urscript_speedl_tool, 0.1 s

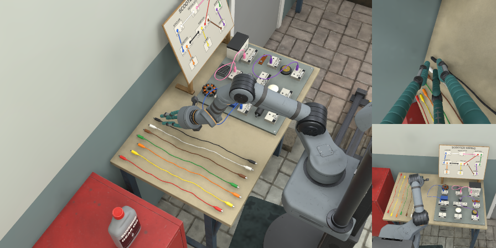R -197 1624 1174, -70 59 41, 69 41 60, 24. Base. Camera 1653, -5 82 57, 100 6 0

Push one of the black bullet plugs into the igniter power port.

speedl(in_tool([0.003, -0.002, 0.076, 0.00, 0.00, 0.00]), a=5)
rq_move(208)
set_base([0.000, 0.000, 0.00])
